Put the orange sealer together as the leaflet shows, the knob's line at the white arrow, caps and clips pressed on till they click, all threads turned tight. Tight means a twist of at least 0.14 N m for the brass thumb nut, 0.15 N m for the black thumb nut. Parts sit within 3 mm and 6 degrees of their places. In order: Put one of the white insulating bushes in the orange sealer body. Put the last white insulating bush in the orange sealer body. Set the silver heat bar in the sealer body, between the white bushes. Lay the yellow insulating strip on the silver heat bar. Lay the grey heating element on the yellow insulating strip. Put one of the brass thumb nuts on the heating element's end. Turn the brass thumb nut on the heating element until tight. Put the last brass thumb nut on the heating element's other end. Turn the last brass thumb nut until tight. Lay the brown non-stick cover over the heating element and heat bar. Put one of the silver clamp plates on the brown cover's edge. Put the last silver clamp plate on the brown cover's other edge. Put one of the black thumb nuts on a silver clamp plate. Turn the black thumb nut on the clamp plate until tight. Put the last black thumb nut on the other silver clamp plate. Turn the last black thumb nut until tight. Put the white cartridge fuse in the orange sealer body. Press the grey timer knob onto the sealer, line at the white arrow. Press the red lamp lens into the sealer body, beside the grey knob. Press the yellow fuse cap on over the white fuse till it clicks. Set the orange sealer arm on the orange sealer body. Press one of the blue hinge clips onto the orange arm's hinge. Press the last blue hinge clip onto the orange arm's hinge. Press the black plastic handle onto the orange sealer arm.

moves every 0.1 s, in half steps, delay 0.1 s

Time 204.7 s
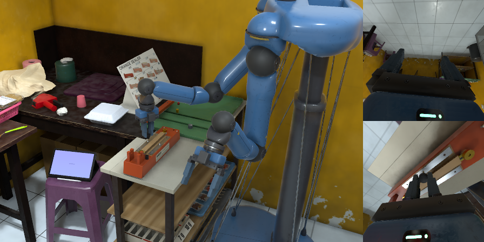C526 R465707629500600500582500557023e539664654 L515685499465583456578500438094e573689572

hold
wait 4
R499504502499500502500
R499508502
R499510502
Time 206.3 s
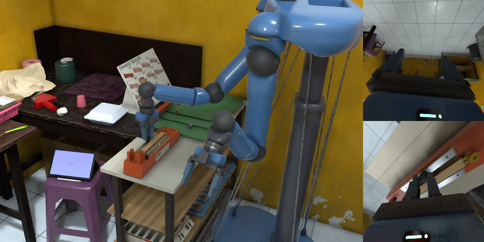C526 R465711629500600499583501556023e539665655 L515685499465583456578500438094e573689572

R500500500500582500500
R500500500500602500500
R500500500500610500500
R502500501500612500500
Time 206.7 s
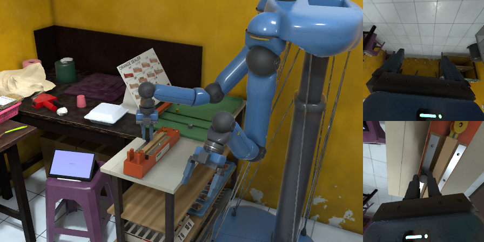C526 R465711629499600500600501492023e540665655 L515685499465583456578500438094e573689572

R502502501500612500500
R502502501500612500500
R502502501500612500500
R502502501500610500500
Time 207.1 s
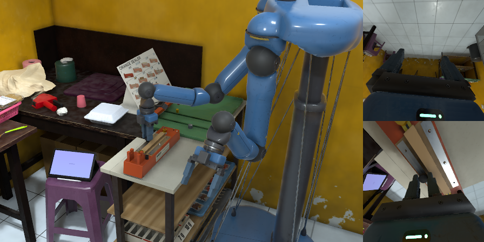C526 R464711629499600500559501419023e540665655 L515685499465583456578500438094e573689572

R502502501500610500500
R502502501500612500500
R502502501500612500500
R502502501498612499500
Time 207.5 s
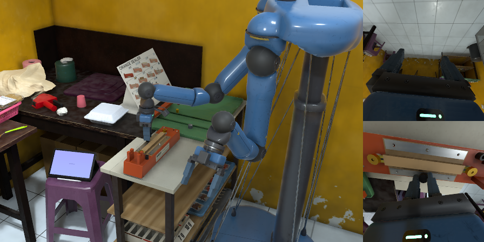C526 R464711629500600501477501403023e539664655 L515685499465583456578500438094e573689572

R502502501498612499500
R502502501500612500500
R502502501500610500500
R502502501500610500500
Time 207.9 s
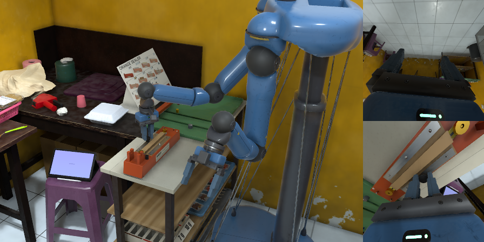C526 R465711629500600501412501453023e539664655 L515685499465583456578500438094e573689572

R502502501500612500500
R502502501498612499500
R502502501500612500500
R502502501500608500500
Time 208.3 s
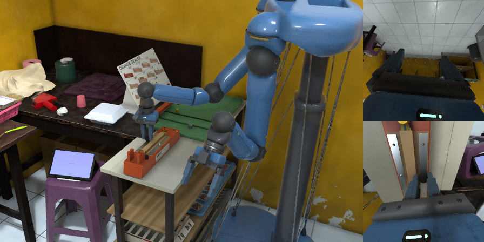C526 R465711629501600500407501536023e539664655 L515685499465583456578500438094e573689572

R500502500500590500500
R500502500500566500500
R502502501500536500500
R502502501500512500500
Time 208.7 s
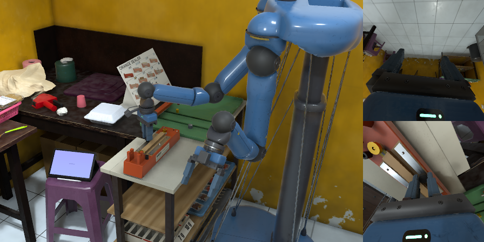C526 R465711629500600499444501583023e539664655 L515685499465583456578500438094e573689572

hold
hold
R500502500500500500510
R500502500500500500508
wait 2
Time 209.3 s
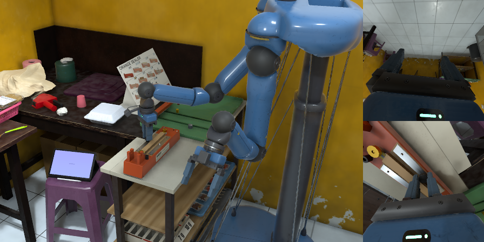C526 R465711629500600499446501584023e539664655 L515685499465583456578500438094e573689572

hold
hold
R502498501500486500500
R502498501500460500500
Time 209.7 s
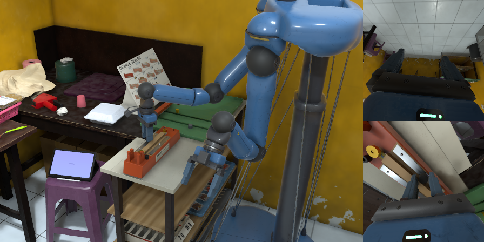C526 R465711629500600499445501583031e539664655 L515685499465583456578500438094e573689572

R500498500500434500500
R500500500500410500500
R500500500500396500500
R500500500500392500500
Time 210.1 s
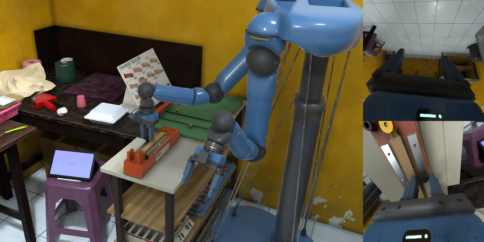C526 R465711629501600500409501541031e539664655 L515685499465583456578500438094e573689572

R500498500500390500500
R500498500500390500500
R500498500500390500500
R500500500500390500500
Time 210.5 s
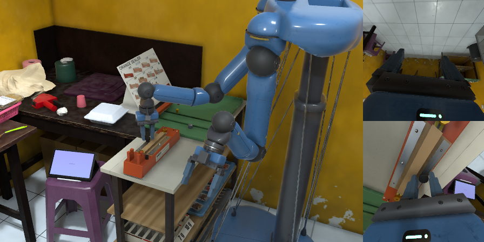C526 R465711629500600500409501459031e539664655 L515685499465583456578500438094e573689572

R502500501500392500500
R502500501500392500500
R500498500500392500500
R500498500500392500500
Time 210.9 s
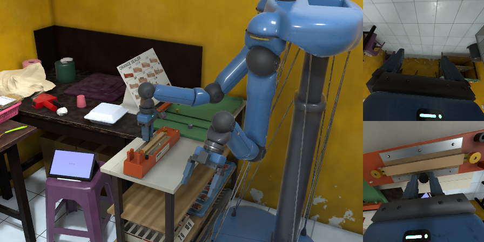C526 R465711629500600500470500405031e539665655 L515685499465583456578500438094e573689572

R500500500500392500500
R500500500502390501500
R500500500502390501500
R500500500500392500500
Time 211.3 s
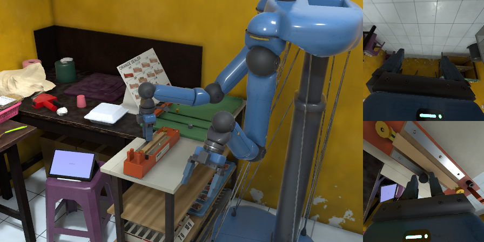C526 R465711629499600501551501414031e540665655 L515685499465583456578500438094e573689572

R500498500500392500500
R500498500500390500500
R500500500500390500500
R500500500500392500500
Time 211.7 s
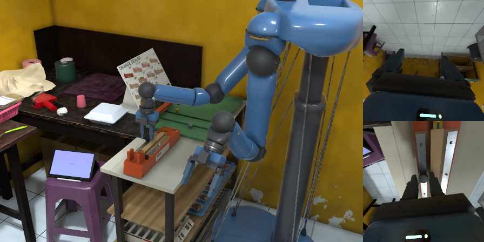C526 R465711629499600500598501480031e540665655 L515685499465583456578500438094e573689572

R500498500500392500500
R500498500500392500500
R500500500500390500500
R502500501500390500500
